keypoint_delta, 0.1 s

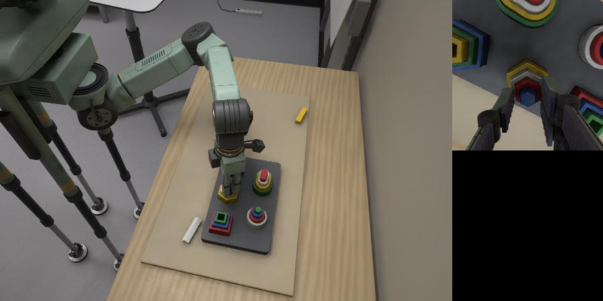R 8 722 460, -1 100 -1, 29 0 -96, 28. Base. Camera 820, 0 79 62, 100 0 0

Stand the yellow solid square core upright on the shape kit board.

R504481506499500504502500495
